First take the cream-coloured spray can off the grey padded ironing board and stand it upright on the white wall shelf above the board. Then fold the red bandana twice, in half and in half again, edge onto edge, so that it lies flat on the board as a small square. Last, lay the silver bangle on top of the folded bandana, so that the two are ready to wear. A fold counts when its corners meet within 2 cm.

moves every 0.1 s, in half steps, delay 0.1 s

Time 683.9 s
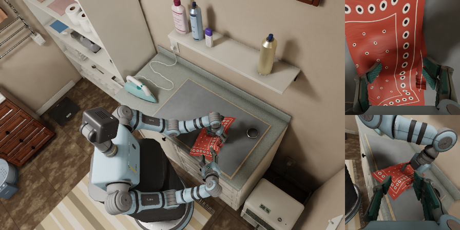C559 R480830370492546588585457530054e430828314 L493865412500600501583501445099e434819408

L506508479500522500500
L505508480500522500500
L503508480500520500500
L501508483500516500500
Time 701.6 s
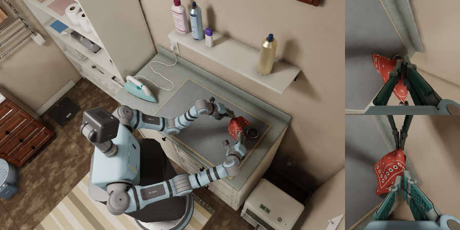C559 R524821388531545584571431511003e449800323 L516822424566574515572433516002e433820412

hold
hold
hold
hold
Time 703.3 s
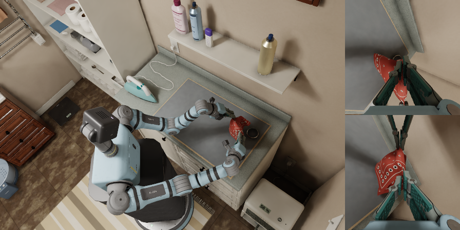C559 R524822388530546584572431512003e449801324 L515823424565574516572433517002e432821411

R458528491500498506500 L457528490501486502500
R451522489500496508500 L451522489501486502500
R451522489501494510500 L449522490499486502500
R454524491503492512500 L452526491499486502500
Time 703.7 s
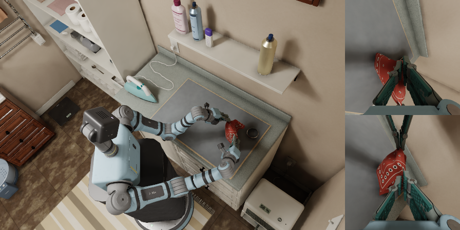C559 R517828387528547583574434512003e442812324 L509828422564574521571433523002e426827406

R454528491504490513500 L454528491499486504500
R455532490502490514500 L455530490497486505500
R457532490502490514500 L456532492497486505500
R458534491502490514500 L458534491496490507500
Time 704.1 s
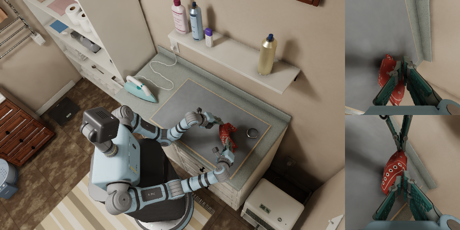C559 R506833385519548586579440515003e437818323 L498834420560575527569434531002e419832399

R458536491502490514500 L458538491496494507500
R460538493502492514500 L460538493494500508500
R464536492501492512500 L463538494493502506500
R478524496500494508500 L476526497
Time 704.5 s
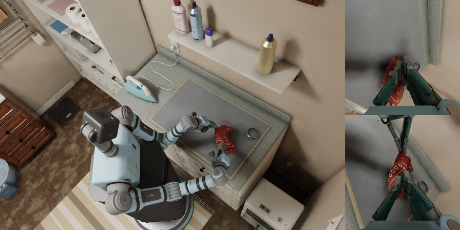C559 R498840383510548587583447519003e434823322 L489840418556579527570438536002e412836396

L491512498499500502500
hold
hold
hold
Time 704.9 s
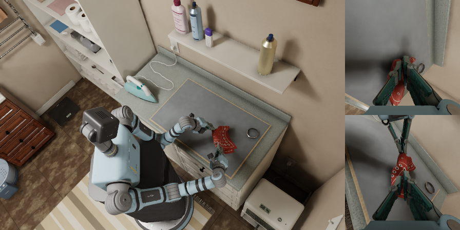C559 R495843383506548588584450521003e433824321 L486843418555580525571440537002e409838397

R486518496502498506500 L487516498497500503500
R473534493501496510500 L474532497495502506500
R467542493501496512500 L467540495493502506500
R469540494501496510500 L467542495493502506500
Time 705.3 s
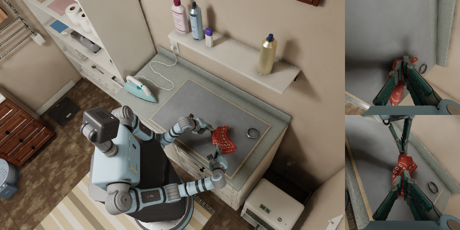C559 R494845382504548588585453522003e432825320 L485845417553581524572442538002e407839397

R471544494500496508500 L469544494495500506500
R474544495502498506500 L472544496496500507500
R476544495503498503500 L476544495496500507500
R477544494503498503500 L478542496496500507500
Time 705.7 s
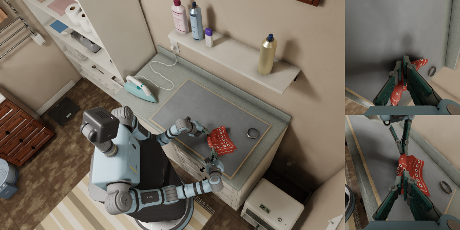C559 R487854381499547588588458523003e428828319 L478855416550584520575447539002e400842398

R486530496 L487530498
hold
hold
hold
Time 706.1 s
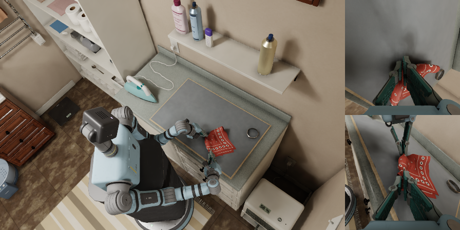C559 R484859380498545589588459523004e426830318 L475860416547586518576450540002e396843399

hold
R496504499 L498502499500502500500
R491504496 L495502497500504500500
R488504495 L495504497500506500500
R488504495502498501500 L495504497501506502500
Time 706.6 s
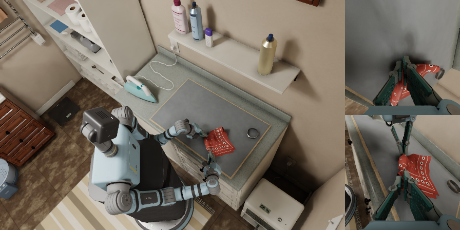C559 R483859380498545589588459523004e425831318 L474860415548586518577450539002e396843399

R489504497 L495502497501506502500
R491506496 L497502497500506500500
R493506498
hold
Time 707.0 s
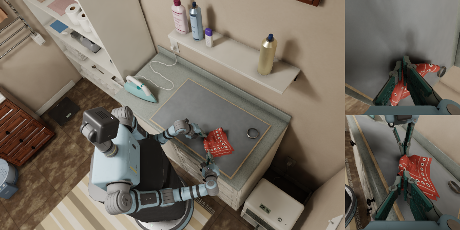C559 R481859379497544590588458523004e423833317 L473860415548586516579450536002e395843399

hold
hold
L500504500500500500511
hold
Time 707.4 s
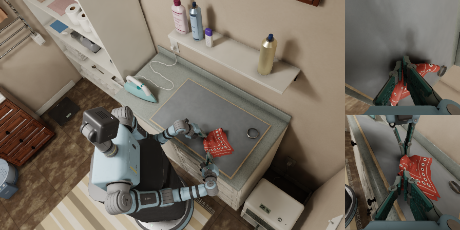C559 R480860379497544590588458523004e423833317 L473860415548586515579450535003e395843399

hold
hold
L496500499499502498503
L489496497499504496500
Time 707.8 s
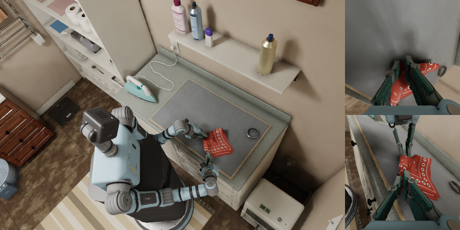C559 R480860379497544590588458524004e423833317 L473860415548586515579450535016e394843400

L485490498498506494510
R500502500 L485482498498506492500
L494466500495508491500
R500504500 L509448504495512489500
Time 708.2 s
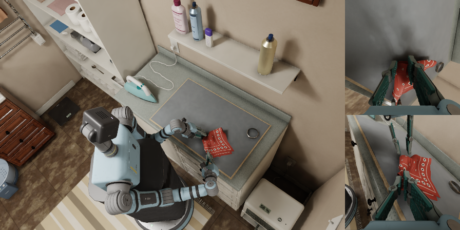C559 R480859379497544590588458524004e423833317 L470857414553584512578446533027e391844401

L534442501495514489500
L561454488493516490500
L580470475491518492500
L584486461493516496500
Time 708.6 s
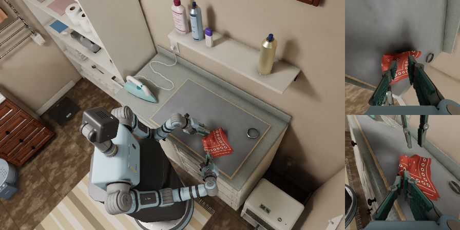C559 R480860379497544590588458524004e423833317 L476847414559581504577442528027e398842408

L585496450492516500500
L582504445490516503500
L578512440490516507500
L574518439488516510500
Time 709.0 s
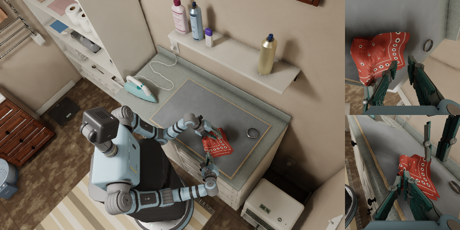C559 R480860379497544590588458524004e422833317 L495846403558581492581445522027e412837404

L570524440487516512500
L564530442486516515500
L556528448488514516500
L545522456487512514500
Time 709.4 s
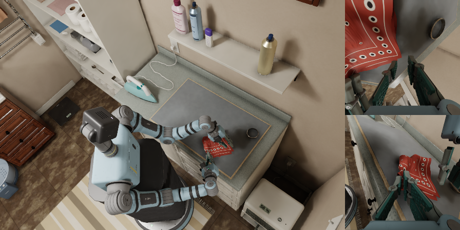C559 R480860379497544590588458524004e422833317 L509851391547586479588456517027e426827401

L532514466491508511500
hold
L503502495
hold
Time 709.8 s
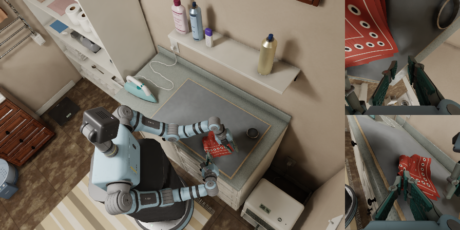C559 R480860379497544590588459524004e422833317 L515853386540588472592463514027e434819401

hold
L506500521505500503500
L511496545512498505500
L515492564516496506500
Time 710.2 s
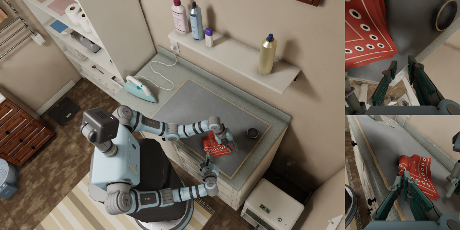C559 R480860379497544590588459524004e423833317 L515853388539588474592463514027e434819402

L515492573519496507500
L515490573521496508500
L516490575521496508500
L513490567519496507500
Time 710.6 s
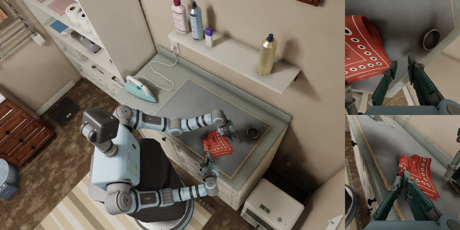C559 R480860379497544590588459524004e423833317 L518850403535593487594467512027e439813407

L510492557516498506500
L508496533511498503500
hold
hold
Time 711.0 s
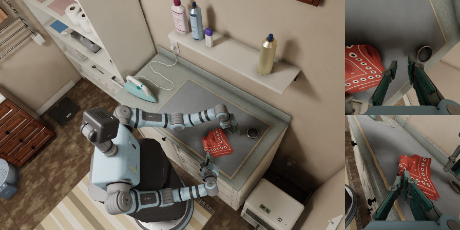C559 R480860379497544590588459524004e423833317 L520849413531595496595469510027e443806411

hold
hold
L500502500
L498504494496492501500
R502500499 L493506483489478505500
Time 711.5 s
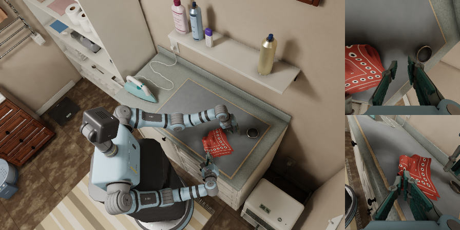C559 R480860379497544590588459524004e423833317 L520849412532595497594469510027e443806410

R502498499 L488508474485468506500
R502496501 L485506471483464507500
R501494502 L485506469483462507500
R501492502 L485506469483464507500
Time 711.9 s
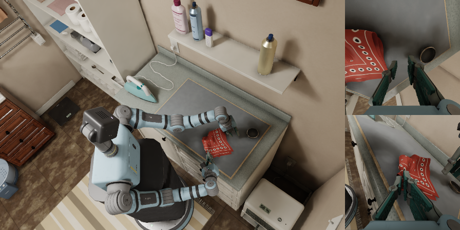C559 R480859379497544590588459524003e423833317 L518850408529595494591474531027e442808409

R500492500 L485506471484464509497
R500494500 L485504471484464509500
R500498500 L487504470484464509500
L487504470484464509500
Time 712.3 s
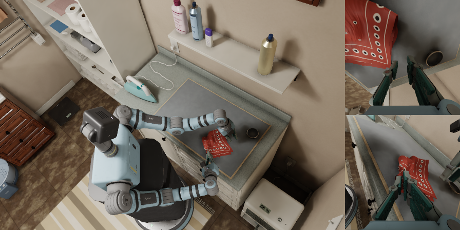C559 R480857379497545589588459524003e423833318 L515850402526596490581484556024e441809406

L485504471484464511500
L485504471486464510500
L485506471486464510500
L486506473486464510500
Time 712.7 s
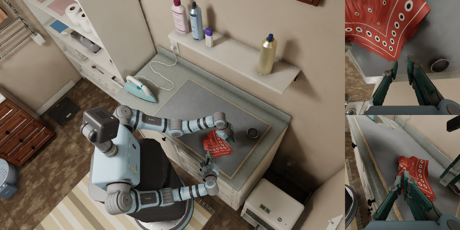C559 R480857379497545589588459524003e423833318 L512850397523596487566494575024e440810403

L486508473486462510500
L485508471486462510500
L485508471487464512500
L485508471487464512500
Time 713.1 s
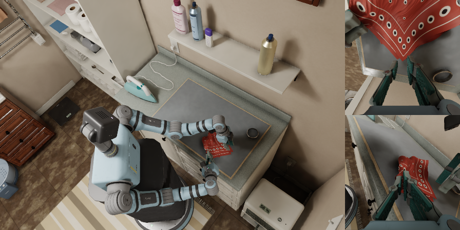C559 R480857379497545589588459524003e423833318 L509852390520597483541507591024e439812401

L487510470487464512497
L485512471487464512500
L486512473489464514500
L486512473489464514500
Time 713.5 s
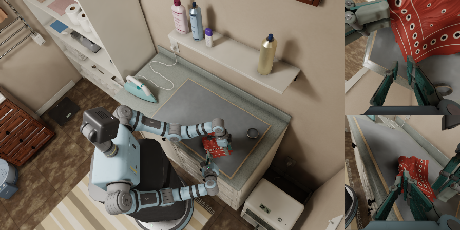C559 R480857379497545589588459524003e423833318 L506853384517596479515518597021e438813398

L485516471489464514500
L485516471489464514500
L489514476491472511500
L494508487493484506500
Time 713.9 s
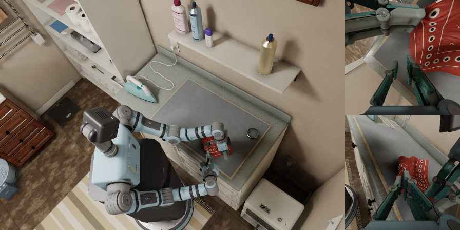C559 R480857379497545589588459524003e423833318 L503856378513596476488525596021e437814395

hold
L501500502500500500500
hold
L496506499
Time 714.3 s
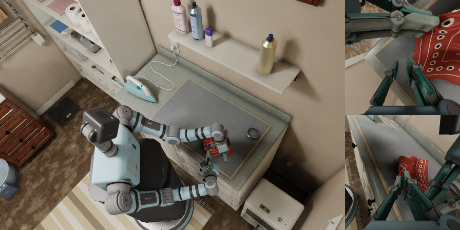C559 R480857379497545589588459524003e423833318 L502856377513596475480527594021e436815395

L488514495
L484518494499500502500
L484520494
L489520497
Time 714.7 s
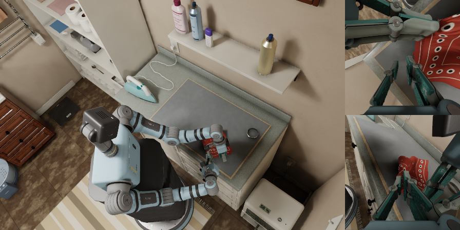C559 R480857379497545589588459524003e423833318 L500858376512596475480527594021e435817394

L493520498
L498514501
L500510500
L502506499
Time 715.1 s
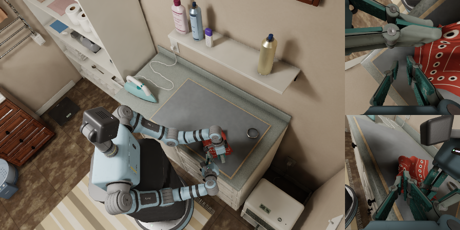C559 R480857379497545589588459524003e423833318 L499861376511596474480528594021e433819394

hold
L508504498
L512504497
L516504497
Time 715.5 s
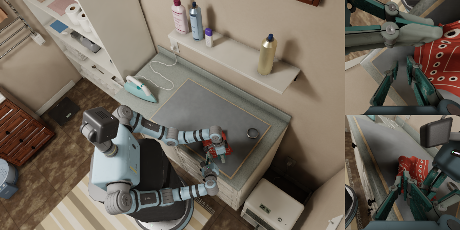C559 R480857379497545589588459524003e423833318 L499862376511596474480527594021e434818394

L518504499
L521504502501500498500
L524504503
L522504504
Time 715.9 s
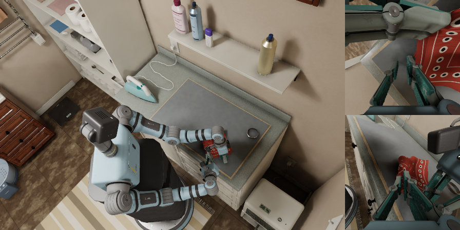C559 R480857379497545589588459524003e423833318 L502862375511596474480527594021e436815395

L518504503499500498500
L513504502
hold
hold
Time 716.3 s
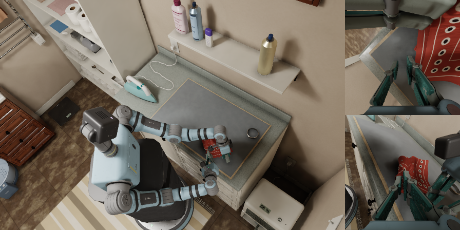C559 R480857379497545589588459524003e423833318 L506862376513596475481527594021e439812396

hold
L495498497
L489494497
L480494497
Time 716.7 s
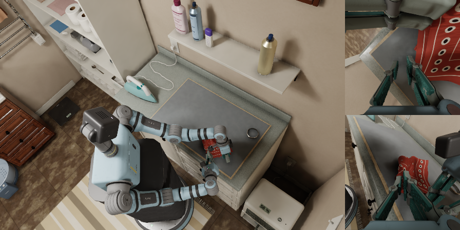C559 R480857379497545589588459524003e423833318 L505861376513596475481527594021e438812396

L477498498499500502500
R500502500 L479504500
L487506504
L493506506
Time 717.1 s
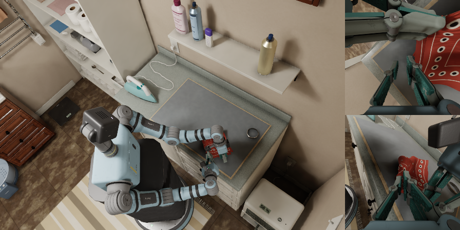C559 R480857379497544589588459524003e423833318 L501860376512596474480528594021e435816395

L498506507
L499508502
L500508500
L500508500
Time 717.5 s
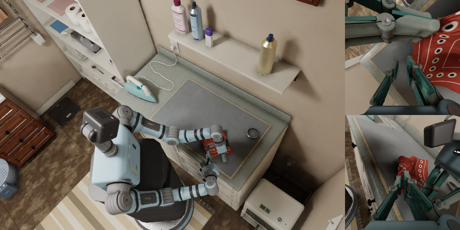C559 R480857379497545589588459524003e423833318 L501861377512596474480528594021e434817395

L500510500
hold
hold
L503510497
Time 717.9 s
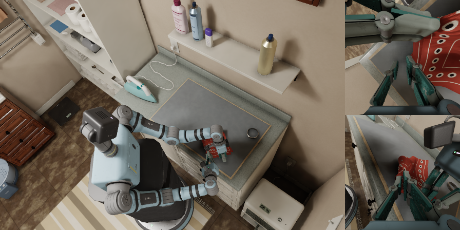C559 R480857379497545589588459524003e423833318 L501861377512596474480527594020e435817395

L505510496
L509510495
L513510494
L516510497499500498500
